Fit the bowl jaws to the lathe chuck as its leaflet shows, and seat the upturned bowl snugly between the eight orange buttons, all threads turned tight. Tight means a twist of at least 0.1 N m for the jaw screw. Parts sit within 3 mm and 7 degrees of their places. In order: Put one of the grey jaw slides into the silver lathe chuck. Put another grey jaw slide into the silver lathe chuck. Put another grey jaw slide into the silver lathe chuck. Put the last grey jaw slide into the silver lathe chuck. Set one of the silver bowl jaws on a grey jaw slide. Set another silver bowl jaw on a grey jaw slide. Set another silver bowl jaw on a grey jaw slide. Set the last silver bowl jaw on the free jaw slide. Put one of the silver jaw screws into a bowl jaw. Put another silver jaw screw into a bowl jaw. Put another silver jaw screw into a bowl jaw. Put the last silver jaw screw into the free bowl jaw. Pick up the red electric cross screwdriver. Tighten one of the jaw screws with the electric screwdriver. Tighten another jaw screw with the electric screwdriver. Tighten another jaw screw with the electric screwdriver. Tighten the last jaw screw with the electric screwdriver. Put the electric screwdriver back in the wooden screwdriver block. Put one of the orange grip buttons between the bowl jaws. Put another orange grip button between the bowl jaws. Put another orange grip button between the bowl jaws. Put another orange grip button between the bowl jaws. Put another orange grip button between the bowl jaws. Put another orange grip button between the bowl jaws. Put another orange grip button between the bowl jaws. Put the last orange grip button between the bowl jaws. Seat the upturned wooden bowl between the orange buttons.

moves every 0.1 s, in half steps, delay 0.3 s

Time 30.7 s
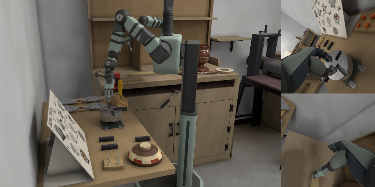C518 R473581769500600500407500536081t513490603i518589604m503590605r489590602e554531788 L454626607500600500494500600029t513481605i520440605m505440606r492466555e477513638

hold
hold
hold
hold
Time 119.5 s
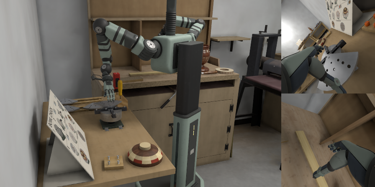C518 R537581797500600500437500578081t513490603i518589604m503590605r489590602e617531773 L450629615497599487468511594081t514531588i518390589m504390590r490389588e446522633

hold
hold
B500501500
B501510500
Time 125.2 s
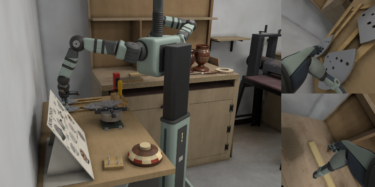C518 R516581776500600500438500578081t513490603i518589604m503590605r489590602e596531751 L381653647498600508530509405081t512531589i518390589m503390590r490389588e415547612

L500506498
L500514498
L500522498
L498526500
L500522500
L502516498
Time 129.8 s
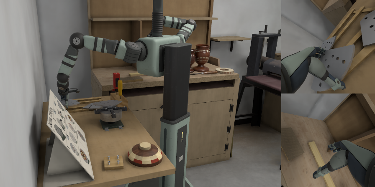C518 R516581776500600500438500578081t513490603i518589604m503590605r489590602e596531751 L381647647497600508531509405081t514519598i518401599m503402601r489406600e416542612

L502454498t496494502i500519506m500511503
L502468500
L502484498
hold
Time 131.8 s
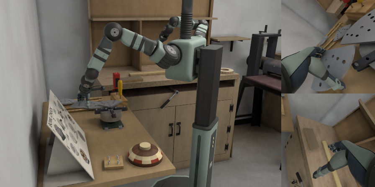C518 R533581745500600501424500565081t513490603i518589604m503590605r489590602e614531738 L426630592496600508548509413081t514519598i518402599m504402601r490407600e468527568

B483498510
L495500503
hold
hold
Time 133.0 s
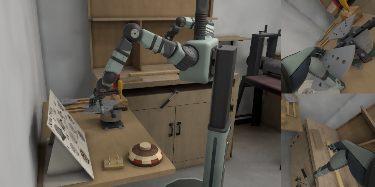C518 R540581735500600500420500560081t513490603i518589604m503590605r489590602e623531733 L443630575495600507554509416081t514519598i518402599m504402601r490407600e491527552

L503496513500490500500
L503496525500484500500
L503496537500476502500
L504496548500468502500
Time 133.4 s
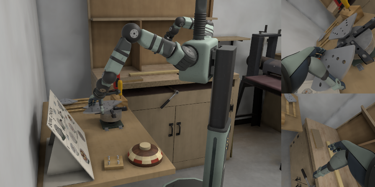C518 R539581735500600500420500560081t513490603i518589604m503590605r489590602e623531733 L443630577495600507556508418081t514519598i518402599m504402601r490407600e491527553

L508496553500464502500
L512496551500462502500
L519496547500460500500
L524496542500460500500
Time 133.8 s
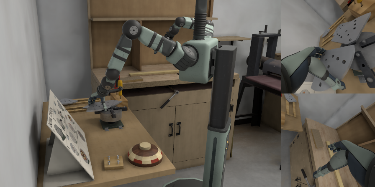C518 R539581735500600500420500560081t513490603i518589604m503590605r489590602e623531733 L443630586494600506572509431081t514519598i518402599m504402601r490407600e491524558

L527498538498460502500
L532498533498460502500
L537496530500460500500
L542496525500462500500
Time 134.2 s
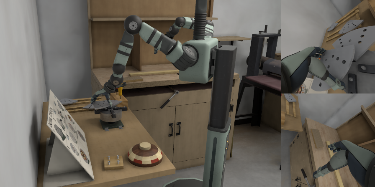C518 R540581735500600500420500560081t513490603i518589604m503590605r489590602e623531733 L447630596492600504590509456081t514519598i518402599m504402601r490407600e492519570

L545498517500462500500
L548498514500462502500
L551498510500462502500
L552500507500462502500
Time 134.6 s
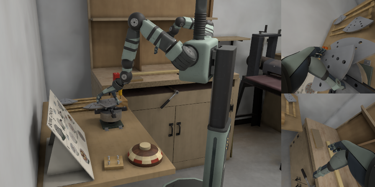C518 R540582736500600500420500560081t513490603i518589604m503590605r489590602e623531733 L455630603491600501598509485081t514519598i518402599m504402601r490407600e497516588

L554502505500462502500
L549508502500468502500e517522544
L539512498502474500500e496524518
L526514495502482500500e490522508
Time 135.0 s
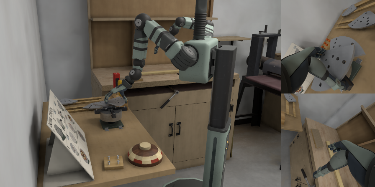C518 R540582736500600500420500560081t513490603i518589604m503590605r489590602e623531733 L467631606491600498599509513081t514519598i518402599m504402601r490407600e504518607

L513514497500492500500e491520506
L506510499e486516497
L504504499e486510491
L502502498
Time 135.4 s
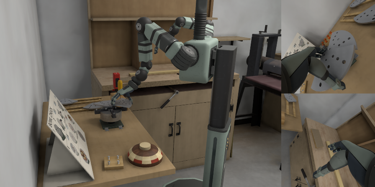C518 R540582736500600500420500560081t513490603i518589604m503590605r489590602e623531733 L474634606491600497595510530081t514519598i518402599m504402601r490407600e506523614

hold
L501498496
hold
hold
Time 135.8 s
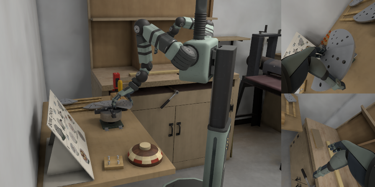C518 R540582736500600500420500560081t513490603i518589604m503590605r489590602e623531733 L475635606491600497595510530081t514519598i518402599m504402601r490407600e503525614

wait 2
L503500496502498500500
L503502496504500501500
L501506494504500501500
L501506494504500503500
L501506496
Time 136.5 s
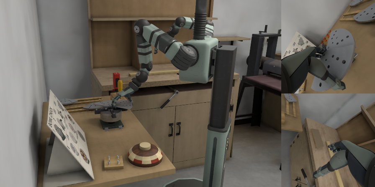C518 R540582736500600500420500560081t513490603i518589604m503590605r489590602e623531733 L475635606491600498595509531081t514519598i518402599m504402601r490407600e503525613

L503506496502500500500
L502506498
L500506498
L500506498
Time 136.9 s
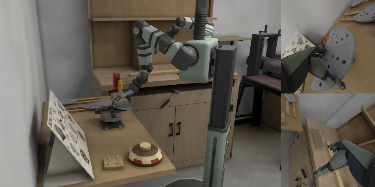C518 R540582736500600500420500560081t513490603i518589604m503590605r489590602e623531733 L475637605489599500595510531081t514519598i518402599m504402601r490407600e502527614

L500506498
hold
hold
hold
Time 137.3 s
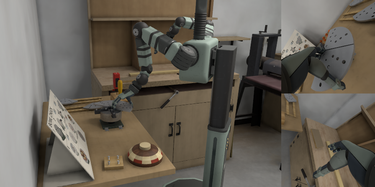C518 R540582736500600500420500560081t513490603i518589604m503590605r489590602e623531733 L475639605489599500595510531081t514519598i518402599m504402601r490407600e502529615

hold
hold
hold
L500498498
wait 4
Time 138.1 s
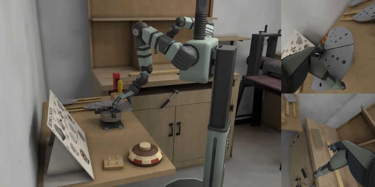C518 R540582736500600500420500560081t513490603i518589604m503590605r489590602e623531733 L475639605490599500595510531081t514519598i518402599m504402601r489407600e502529615

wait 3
Lt498495503i500513505m500508502r502504501
Lt499499501i500504502m500502501r501501500
Lt500499500i500499500m500499500r500499500
Lt499499500i500500499m500499499
Lt498500499i500500499r500499499
Lt498501499m500500499
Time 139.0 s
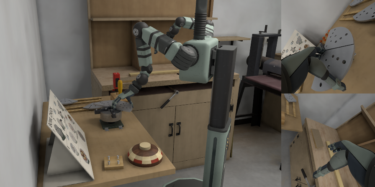C518 R540582736500600500420500560081t513490603i518589604m503590605r489590602e623531733 L475639605490599500595510531081t514522598i518401599m504402601r489407600e502529615

Lt500503497i500498498m500497497r501497497
Lt497507495i500494495m500493494r501492494
Lt498510490i500489491m500489490r502486490
Lt498509489i500491493m500492493
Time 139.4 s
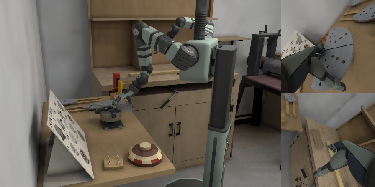C518 R540582736500600500420500560081t513490603i518589604m503590605r489590602e623531733 L475639606490599501595510531081t514522597i518399597m504400600r489405599e502529615

Lt499505492i500496497r500491494
Lt501503495r499496497
L503500496
Lt503502497
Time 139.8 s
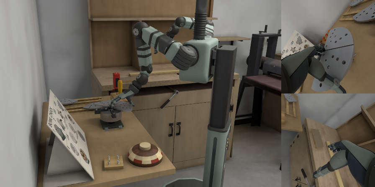C518 R540582736500600500420500560081t513490603i518589604m503590605r489590602e623531733 L475639606490599500595510531081t513531589i518390589m504390591r490393590e502529614

Lt503502497
hold
Lt503503497
hold
L500494498t503502497
L500484498
L501468496t499501499
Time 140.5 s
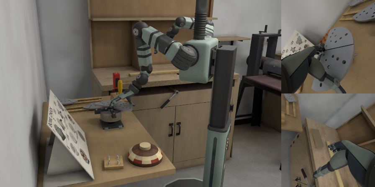C518 R540582736500600500420500560081t513490603i518589604m503590605r489590602e623531733 L475639605490599500595510531081t514532588i518389589m504389590r489389587e502529614

L500452498t498500500
L498446502
L496450501t499500501
L496464501
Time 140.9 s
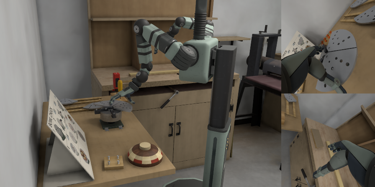C518 R540582736500600500420500560081t513490603i518589604m503590605r489590602e623531733 L474632606490599501595510531081t514531588i518389589m504389590r489389587e504522612

L496478501
hold
L500498498
hold
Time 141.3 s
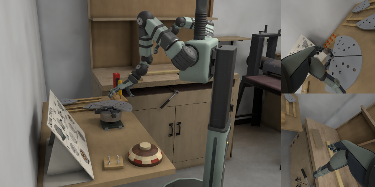C518 R540582736500600500420500560081t513490603i518589604m503590605r489590602e623531733 L473624606489599501595510531081t513531589i518389589m504389590r489389587e508514607

hold
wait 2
L499500496
hold
hold
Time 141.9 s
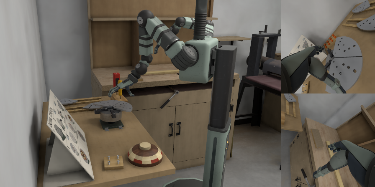C518 R540582736500600500420500560081t513490603i518589604m503590605r489590602e623531733 L473623607490599500595510531081t513531589i518389589m504389590r489389587e508513607

hold
B502500499
B508501496
B515502493
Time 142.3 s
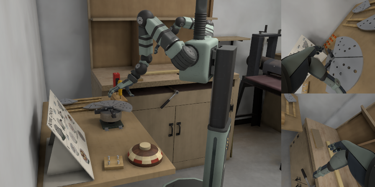C518 R540582736500600500420500560081t513490603i518589604m503590605r489590602e623531733 L473624606490599500595510531081t513531589i518389589m504389590r489389587e508513606

B523502490
B530503487
B536503483
B541504481
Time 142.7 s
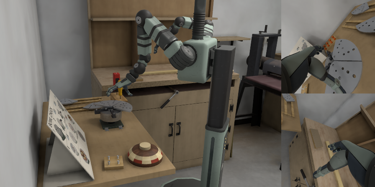C518 R538581738500600500421500561081t513490603i518589604m503590605r489590602e621531733 L469623610489599501595510529081t513531589i518389589m504389590r489389587e504514609

B546504479
B550504477
B552504476
B553505475
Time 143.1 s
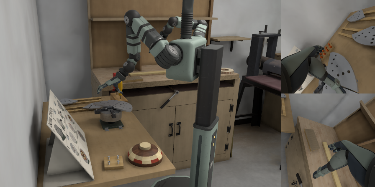C518 R528582747500600500424500565081t513490603i518589604m503590605r489590602e612531738 L453624623490599501597510524081t513531589i518389589m504389590r489389587e490514619

B553505475
B553504476
B552504477
B549504478
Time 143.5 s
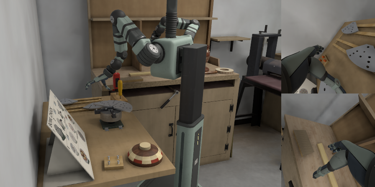C518 R517582761500600500429500571081t513490603i518589604m503590605r489590602e600531745 L432624643490599502598510517081t513531589i518389589m504389590r489389587e469514635

B544504479
B538504482
B533503485
B527502488
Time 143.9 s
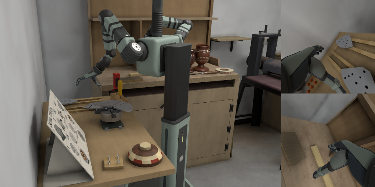C518 R507582775500600500434500575081t513490603i518589604m503590605r489590602e589531753 L414624663490599503599510510081t513531589i518389589m504389590r489389587e450513654

B519502491
B512502494
hold
hold
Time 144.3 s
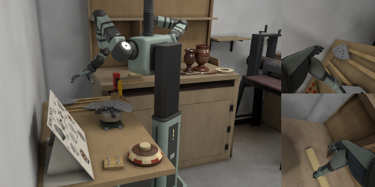C518 R501582784500600500438500578081t513490603i518589604m503590605r489590602e582531759 L404624676490599503599510505081t513531589i518389589m504389590r489389587e438513666

hold
hold
hold
hold
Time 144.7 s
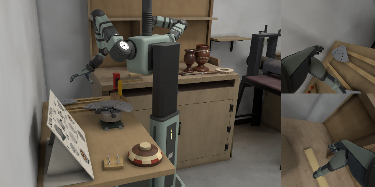C518 R501581784500600500438500579081t513490603i518589604m503590605r489590602e581531760 L403623677490599503599510505081t513531589i518389589m504389590r489389587e436513669

hold
hold
hold
L494502499500506500500
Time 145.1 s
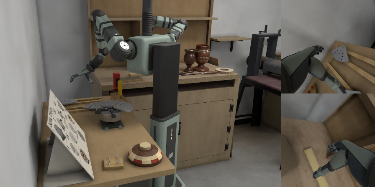C518 R501582785500600500438500579081t513490603i518589604m503590605r489590602e580531760 L402624678490599503599510505081t513531589i518389589m504389590r489389587e436513669

L487510503500512500500
L478518506500522500500
L470522508500530498500
L463526509498536498500
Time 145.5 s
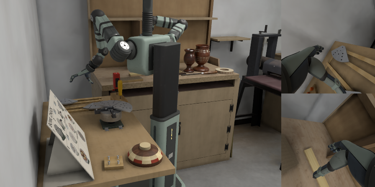C518 R501581785500600500438500579081t513490603i518589604m503590605r489590602e580531760 L401624678490599503599510502081t513531589i518389589m504389590r489389587e435514668

L462530508498540500500
R501498496 L462530508500542500500
L464528507500540498500
L464528505500542500500
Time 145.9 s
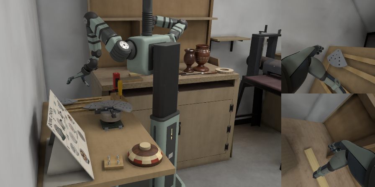C518 R501582785500600500438500579081t513490603i518589604m503590605r489590602e580531760 L393630681492600505596509474081t513531589i518389589m504389590r489389587e422518659

L465530503500544500500
L461534502498548500500
L459536500498552500500
L458538495500556500500
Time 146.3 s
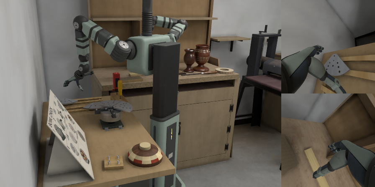C518 R501582785500600500438500579081t513490603i518589604m503590605r489590602e580531760 L386636683493600506585509448081t513531589i518389589m504389590r489389587e413522648

L460540494500558500500
L465538491500552500500
L471536490500544500500
L481528492502530500500
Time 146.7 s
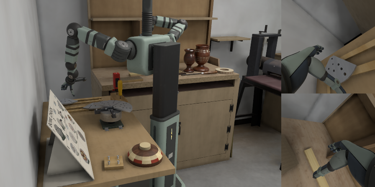C518 R501582785500600500438500579081t513490603i518589604m503590605r489590602e580531760 L376644682495600507558509419081t513531589i518389589m504389590r489389587e405532639

L491520494502518500500
L496510497
L500504498500502500500
hold
